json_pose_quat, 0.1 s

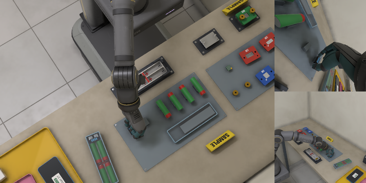R 513 -293 22, 0 -33 -94, 100 -1 0, 20, tips 12 17 105, 13 62 105, 6 37 62. Base. Camera 704 -403 1230, -23 16 -96, 56 83 0
{"arm": {"position": [0.513, -0.293, 0.022], "rotation": [0.119, 0.700, 0.694, -0.121], "gripper": 0.020, "thumb": [0.012, 0.017, 0.105], "index": [0.013, 0.062, 0.105], "middle": [0.006, 0.037, 0.062]}, "base": [0.000, 0.000, 0.000]}

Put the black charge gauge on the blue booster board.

{"arm": {"rotation": [0.120, 0.700, 0.694, -0.121], "gripper": 0.015, "thumb": [0.012, 0.023, 0.105], "index": [0.013, 0.056, 0.105]}}
